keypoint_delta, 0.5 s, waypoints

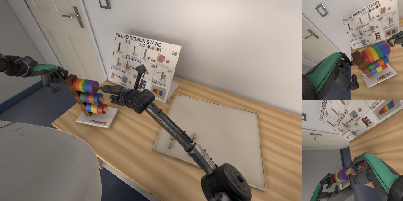R -209 389 444, -97 -2 25, 16 71 69, 13, tips 15 34 124, 24 63 125, 6 60 125, -10 43 56, -22 42 51. L -386 393 466, 17 98 -4, -24 1 -97, 19, tips 17 -24 106, 17 -71 107, 6 -44 74, -10 -40 66, -22 -39 59. Base. Camera 601, -3 72 69, 100 4 0

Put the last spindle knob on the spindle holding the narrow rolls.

R495502500503507510499489493t501519493i498487495m500492496r500499500l500500500 L500500500499500496501500505t500500500i500501500m500500500l501501500 B500500500
